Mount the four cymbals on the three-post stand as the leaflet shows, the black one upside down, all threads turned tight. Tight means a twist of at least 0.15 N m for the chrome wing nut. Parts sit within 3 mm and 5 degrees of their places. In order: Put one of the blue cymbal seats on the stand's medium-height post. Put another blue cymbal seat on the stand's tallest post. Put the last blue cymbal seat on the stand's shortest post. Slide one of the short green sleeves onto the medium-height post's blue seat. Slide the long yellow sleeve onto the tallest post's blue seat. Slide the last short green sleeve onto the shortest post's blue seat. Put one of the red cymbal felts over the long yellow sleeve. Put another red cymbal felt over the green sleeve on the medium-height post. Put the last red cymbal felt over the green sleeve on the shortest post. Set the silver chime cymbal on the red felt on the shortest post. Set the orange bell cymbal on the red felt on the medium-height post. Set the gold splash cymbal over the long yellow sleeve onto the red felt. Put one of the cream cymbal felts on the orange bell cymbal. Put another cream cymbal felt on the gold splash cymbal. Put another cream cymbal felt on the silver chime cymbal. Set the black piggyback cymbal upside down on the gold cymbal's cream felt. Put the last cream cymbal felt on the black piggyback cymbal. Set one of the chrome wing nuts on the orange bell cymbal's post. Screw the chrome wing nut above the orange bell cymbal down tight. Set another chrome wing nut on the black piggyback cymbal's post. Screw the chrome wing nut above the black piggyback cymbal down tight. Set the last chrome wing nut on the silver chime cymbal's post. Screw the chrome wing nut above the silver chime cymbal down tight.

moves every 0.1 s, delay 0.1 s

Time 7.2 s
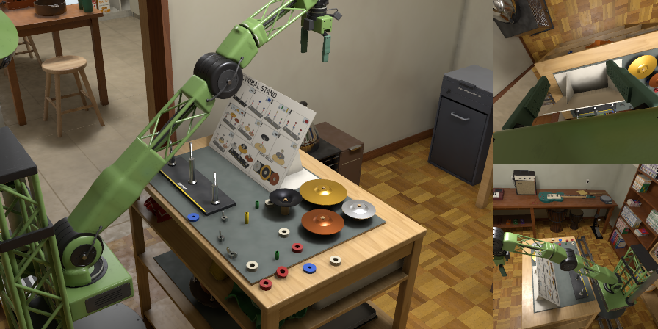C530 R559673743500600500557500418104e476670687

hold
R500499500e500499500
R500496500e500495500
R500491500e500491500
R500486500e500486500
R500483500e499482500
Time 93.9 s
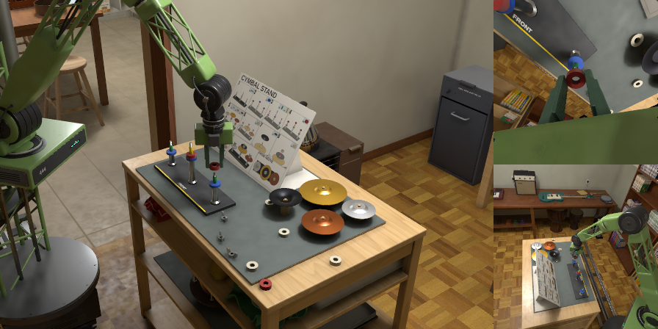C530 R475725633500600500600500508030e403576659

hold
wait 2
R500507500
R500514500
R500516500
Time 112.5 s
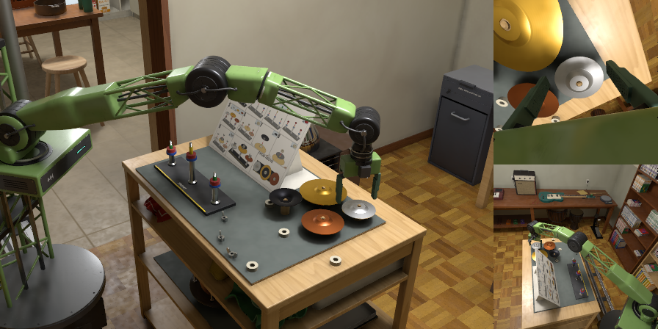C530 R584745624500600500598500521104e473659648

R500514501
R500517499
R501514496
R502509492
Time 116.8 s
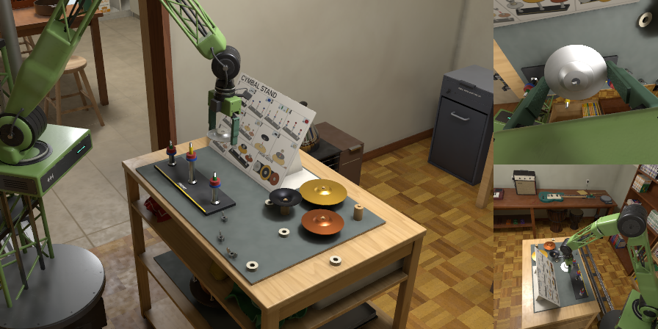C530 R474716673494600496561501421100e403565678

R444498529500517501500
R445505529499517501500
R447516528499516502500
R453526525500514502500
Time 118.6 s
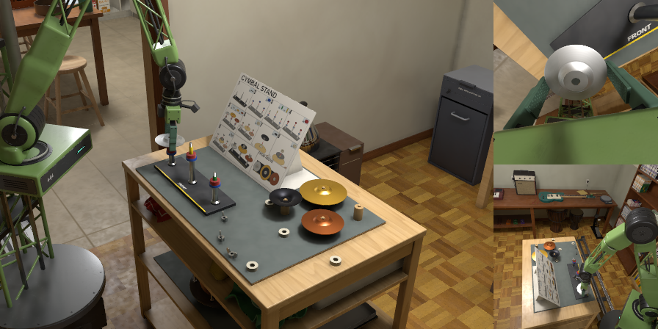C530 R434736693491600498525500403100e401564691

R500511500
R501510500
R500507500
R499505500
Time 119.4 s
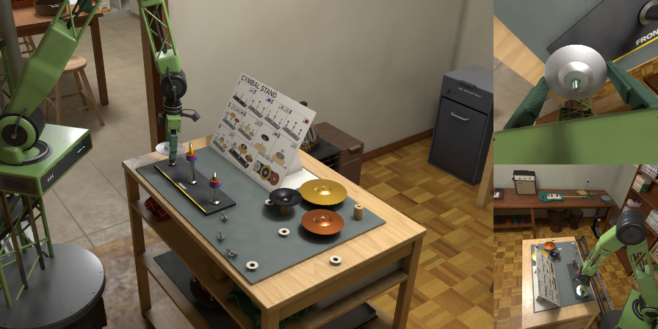C530 R434742693491600498525500403100e407568691

hold
R501502500501500497500
R502504500501500494500
R501503500501500494500
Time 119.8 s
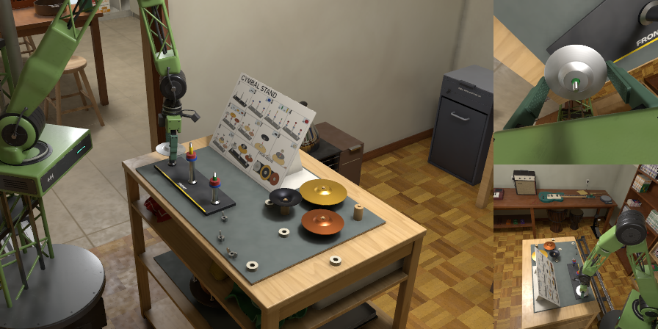C530 R434743693494600498525500403100e407569691

R500501501501500495510
R500500500501500497500
hold
hold
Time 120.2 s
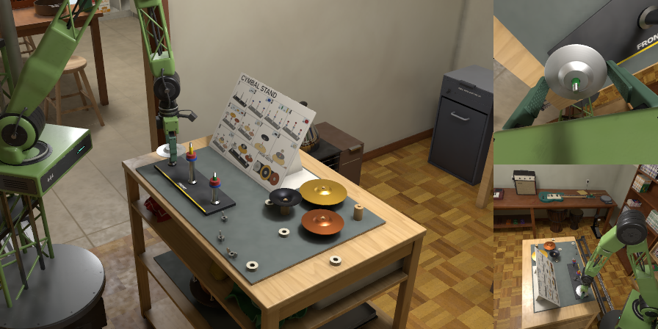C530 R434744693500600500525500403104e407568691

hold
hold
hold
R500489500
R501476500500500500460
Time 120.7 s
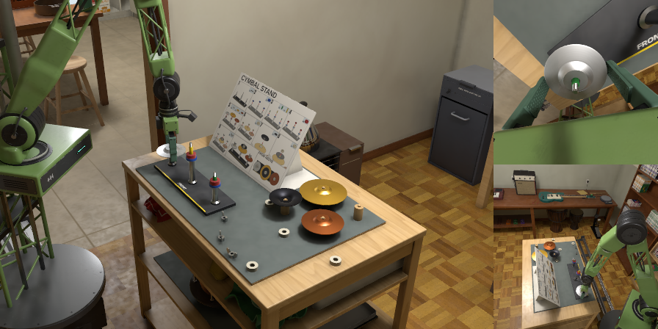C530 R434742693500600500525500403104e405567690

R502460498501501499460
R507450495502503499460
R519449485505509496460
R534456475509515492460
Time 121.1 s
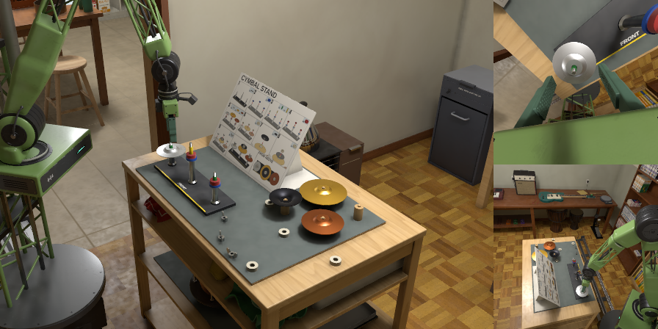C530 R438722690503600504519503402062e385556685

R543463468511518490463
R544468466512519490500
R541483468511518491500
R537498471509517492500
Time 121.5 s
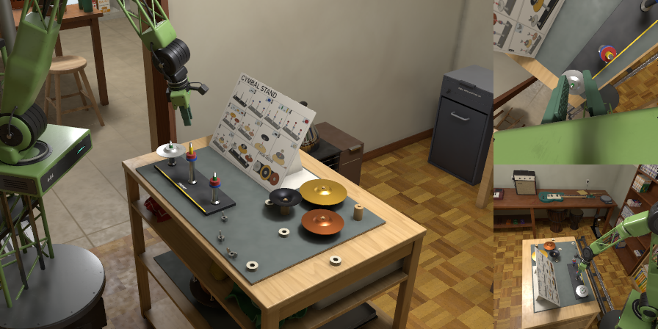C530 R457709676520596518493520402025e379553673

R535505474509516492500
R532507474508514492500
R530508475507513492500
R530510477508513493500
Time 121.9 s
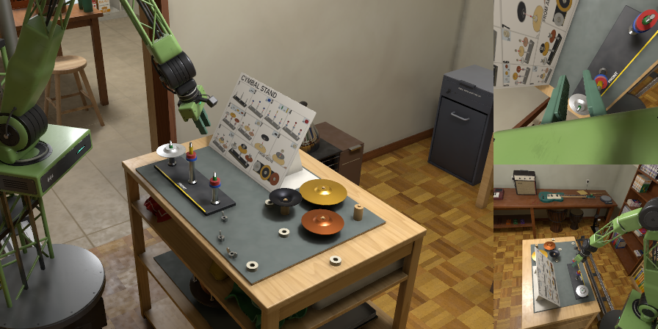C530 R472711664535591523475533409025e387558664

R530510475508514493500
R532510474508515492500
R532510474508515492500
R534512472509515492500
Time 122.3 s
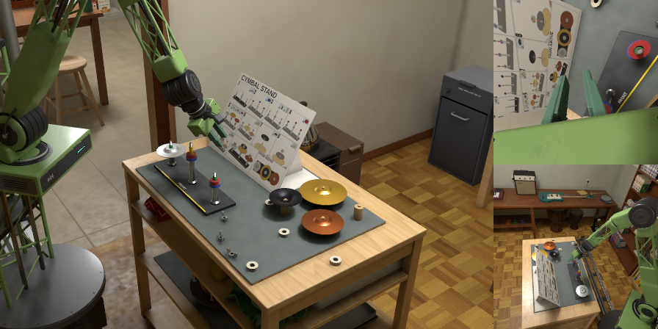C530 R486716653550583525460548422025e397564655

R537515469510516491500
R539519467510517491500
R541523465511519491500
R544526462512520490500
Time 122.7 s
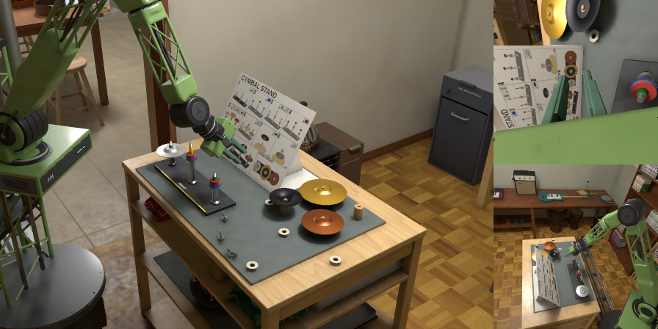C530 R503724639566571522450565443025e411576644

R545529460512521489500
R545529460512521488500
R545529460512521489500
R544529459512521489500
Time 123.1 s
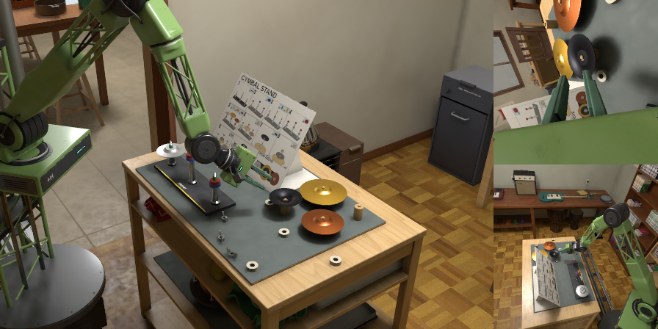C530 R523737620582557511448581473025e428595632

R542527461512520489500
R538525464511518490500
R528519474508514493500
R518513484505509495500
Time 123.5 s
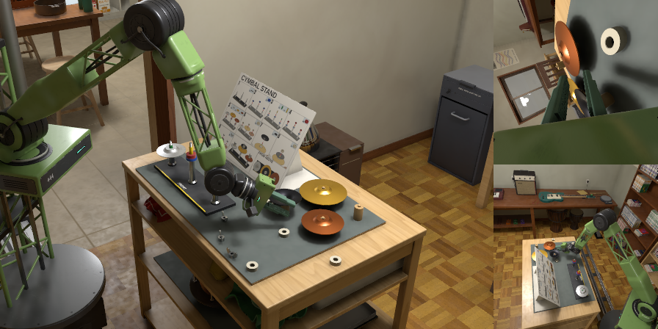C530 R539747605589545496455589499025e441612625

R509505494502505497500
R504503499501502499500
hold
hold
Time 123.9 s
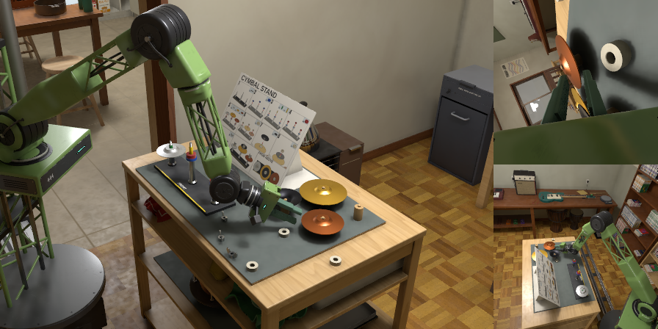C530 R541749603590542493458591503025e443615625

hold
hold
hold
R508504499
R516507498
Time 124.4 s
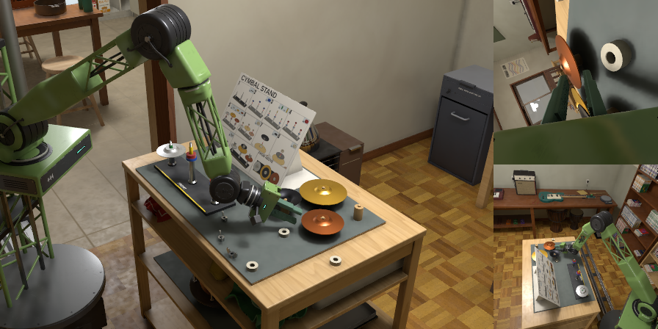C530 R543749603590542493458591503025e444616625

R518509498
R515507498
R509505499
hold
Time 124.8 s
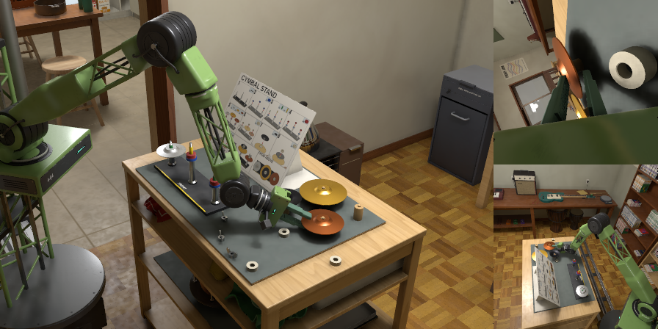C530 R549753602590543493457590503025e447620625

R500499500
R500501500500500500474
hold
hold
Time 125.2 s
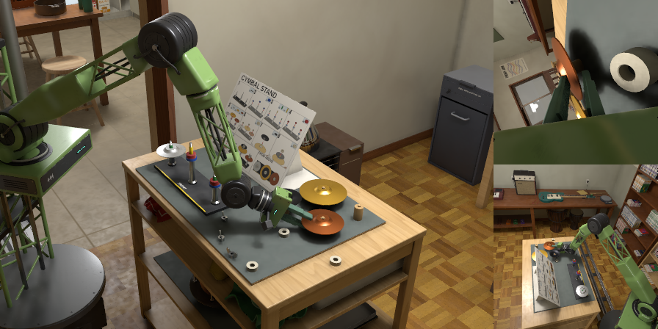C530 R549752602590542493458591503014e447621625

hold
R501502500
hold
hold
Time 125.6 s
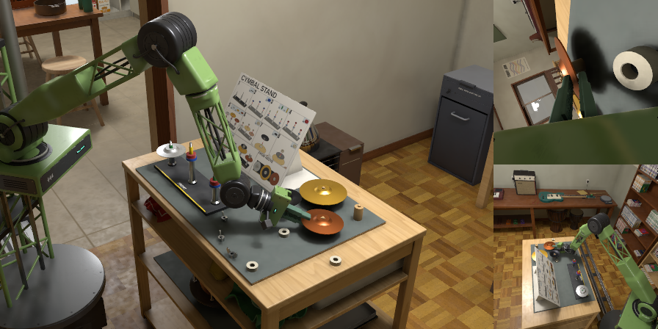C530 R549751602591541493459591503011e447621625

hold
R501498500500500497500
R501490500499500492500
R500486500499500489500
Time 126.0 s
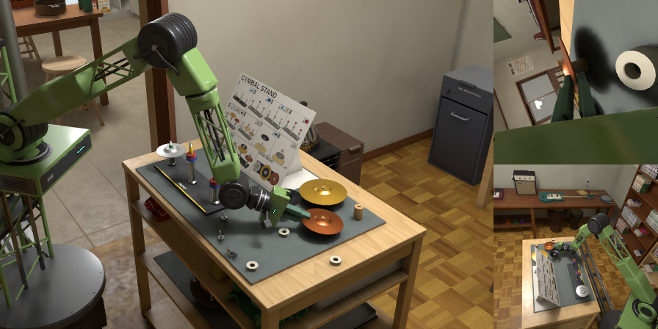C530 R549748602594533493467594502006e447622625

R499482500499500489500
R498478501500500493500
R499470501
R500467500
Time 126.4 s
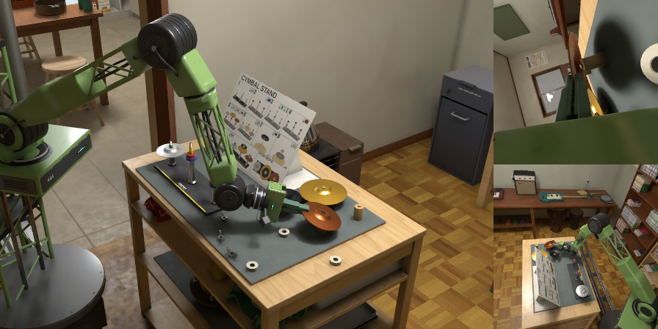C530 R549738602597522492478598502001e445618625

R500469500499500499500
R500473500499500498500
R501479500
R500488500
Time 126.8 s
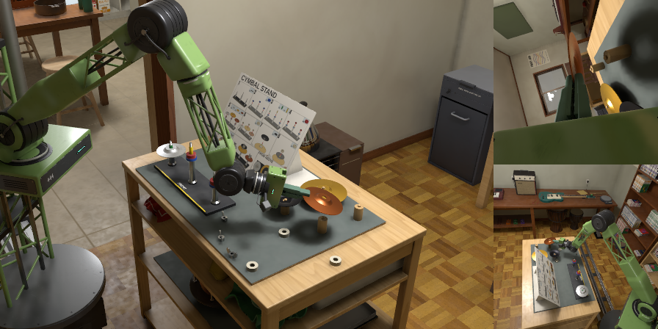C530 R549727602597521492479598501001e440610627

R500496500
hold
hold
B500499499
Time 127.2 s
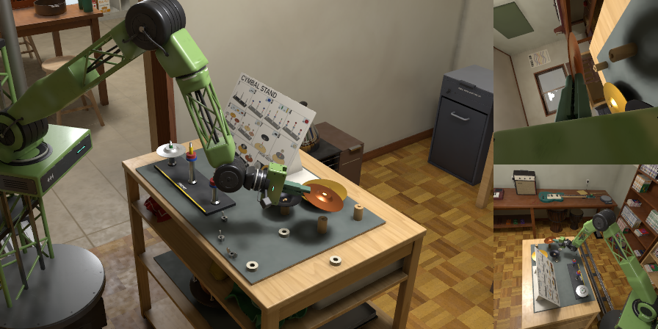C530 R549726602597521492479598501001e440609628

B507494490
B517486476
B523480468
B522482470
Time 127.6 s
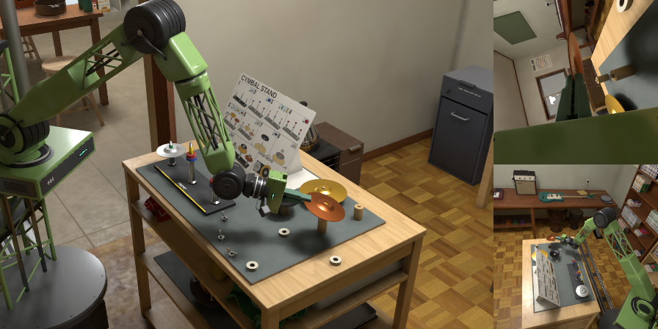C530 R549726585597521487479598502001e440609620

B513490484
hold
hold
hold
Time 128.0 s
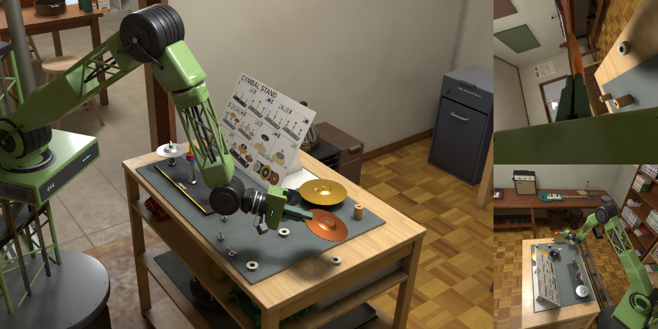C530 R548726570596521484479598503001e441609605

hold
hold
R491498508500494499500
R481497518501487498500
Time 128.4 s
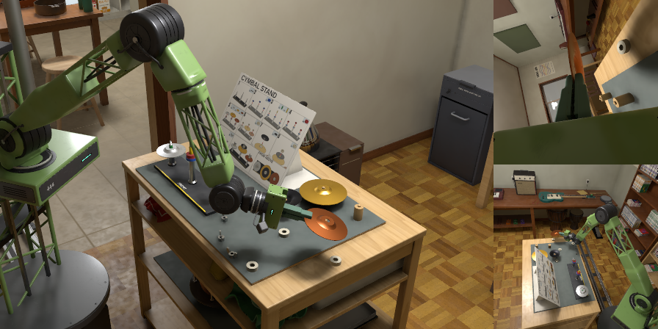C530 R546726572597521487479598502001e440609605

R471495527502480497500
R464496534503475496500
R458494538503472496500
R455494540503470496500
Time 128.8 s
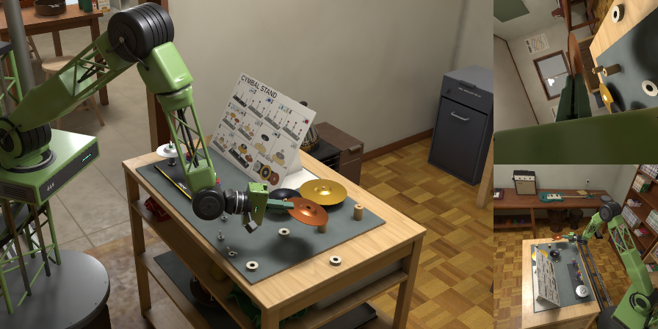C530 R531724585596516521483599499001e433607596

R451493542503468495500
R448493543503467495500
R445493544503466495500
R441492545504464495500
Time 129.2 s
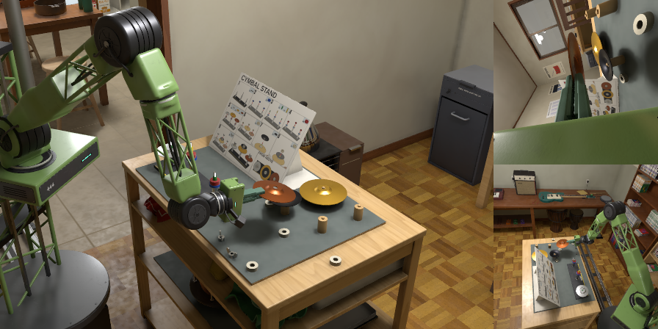C530 R509721604576509565491600497001e428608588

R438493545504463495500
R438498543504464495500
R442503539504467496500
R456507528503475497500
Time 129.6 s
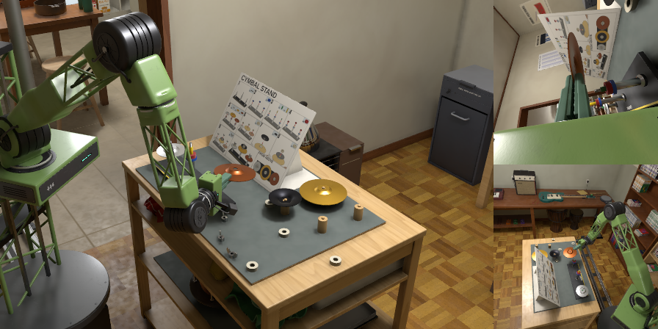C530 R482721622534501594498600500001e430611586

R471507518502483497500
R485505509501491498500
R494502504501496500500
R498500501
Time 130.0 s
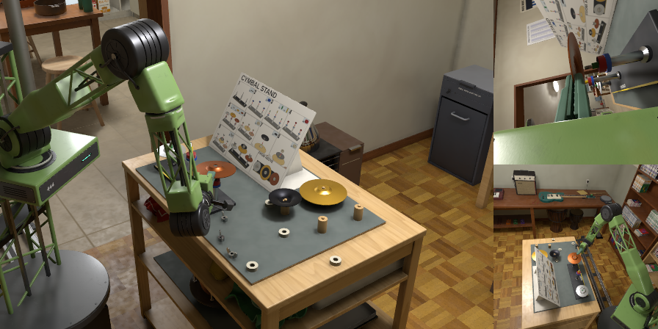C530 R474723627518499598501600501001e433614587

hold
hold
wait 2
R500506500499500500500
R500512500498500501500
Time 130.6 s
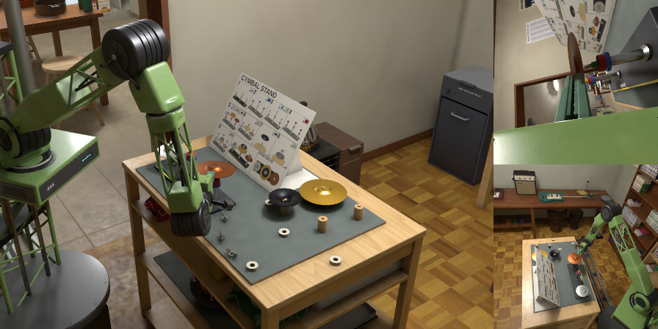C530 R474723627518499598500600501001e433615587

R500513500496500501500
R500510501495500501500
R500509501496500500500
R500509501
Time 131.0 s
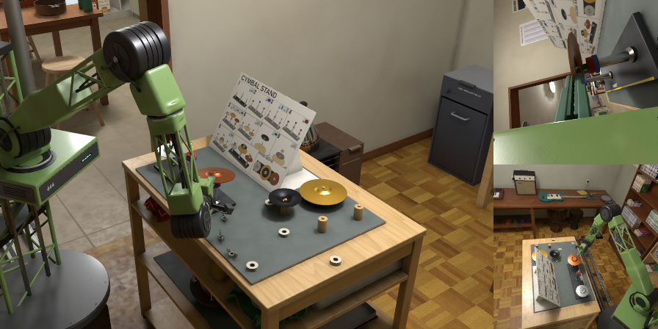C530 R474728628518506598499600495001e434615587

R500507500
R500504500
R499502498
R499502497
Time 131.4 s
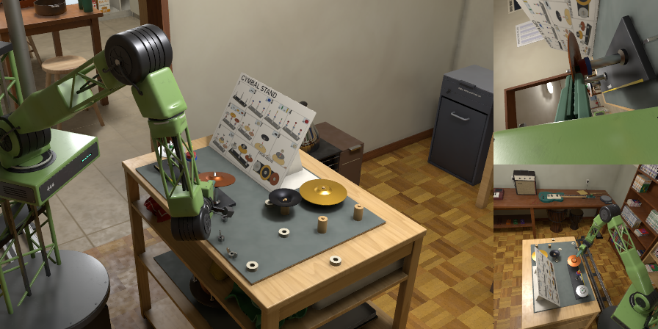C530 R474731627518506598499600494001e435617586

R499503498503500500500
R500503500505500500500
hold
R500500500
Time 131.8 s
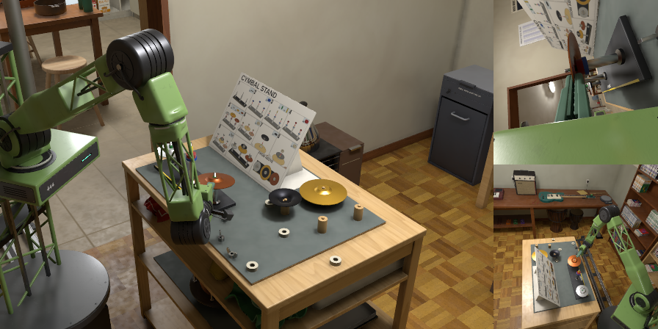C530 R474733627518502598499600498001e436621584

hold
R500500500
R500500501501500499500
R500502501504500499500
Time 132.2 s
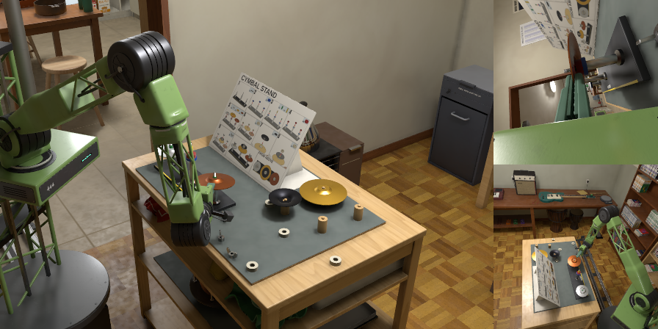C530 R474733627518502598499600498001e436621584

R500505501507500499500
R501505501
hold
R500500500
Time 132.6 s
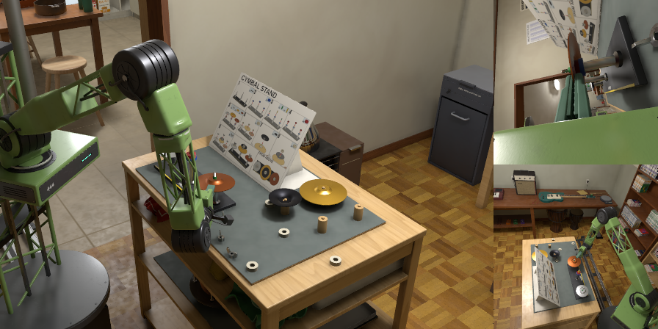C530 R474735627518496598501600504001e439625583

R500501500500500500510
hold
hold
hold
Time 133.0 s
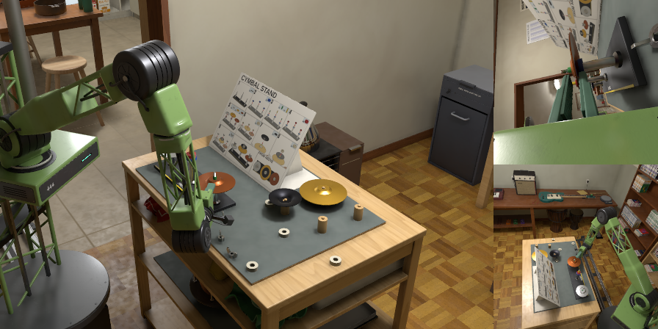C530 R474735627518496598501600504016e439626583

hold
hold
R498500490
R497498480500500500510
R503489475499499500500
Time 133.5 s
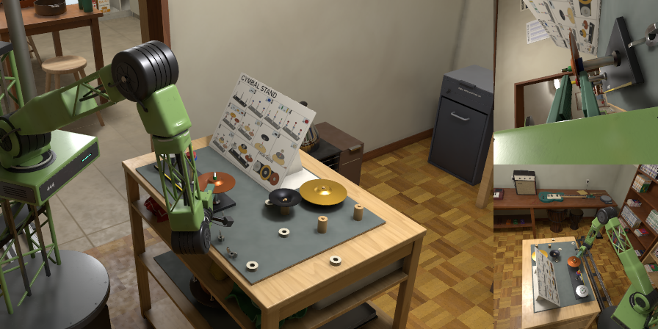C530 R474735623518496598501600504018e437626580

R513480478497498500500
R531482489495497500500
R547490501493495500500
R557500507492494500500
